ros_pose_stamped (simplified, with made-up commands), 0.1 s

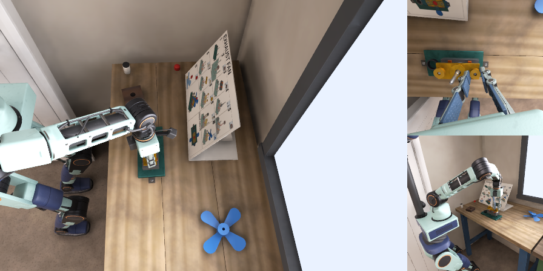R 505 -123 111, 1 0 -100, 29 -96 0, 27. Base. Camera 568 -545 1058, 12 46 -88, 99 -11 8
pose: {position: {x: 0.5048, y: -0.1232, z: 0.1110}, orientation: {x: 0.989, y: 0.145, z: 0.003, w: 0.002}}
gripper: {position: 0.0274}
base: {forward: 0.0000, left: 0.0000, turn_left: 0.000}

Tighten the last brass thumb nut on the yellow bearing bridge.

pose: {position: {x: 0.5047, y: -0.1230, z: 0.1110}, orientation: {x: 0.989, y: 0.145, z: 0.003, w: 0.002}}
gripper: {position: 0.0238}
base: {forward: 0.0000, left: -0.0002, turn_left: 0.000}
